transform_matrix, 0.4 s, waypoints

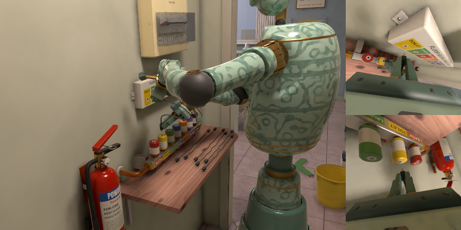R 468 166 188, 58 56 -59, -70 71 -1, 12. L 472 209 322, 59 -50 -63, -1 -79 62, 12. Base. Camera -127 1197 615, 45 -84 -31, -89 -46 -4
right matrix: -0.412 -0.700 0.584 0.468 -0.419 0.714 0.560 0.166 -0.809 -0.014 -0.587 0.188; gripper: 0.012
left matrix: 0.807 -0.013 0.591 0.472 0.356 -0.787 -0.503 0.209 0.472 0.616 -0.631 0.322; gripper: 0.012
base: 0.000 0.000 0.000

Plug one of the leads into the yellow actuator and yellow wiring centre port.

right matrix: -0.421 -0.699 0.578 0.469 -0.411 0.715 0.566 0.164 -0.809 0.000 -0.588 0.185; gripper: 0.000
left matrix: 0.804 -0.005 0.594 0.476 0.363 -0.788 -0.498 0.207 0.471 0.616 -0.632 0.319; gripper: 0.000
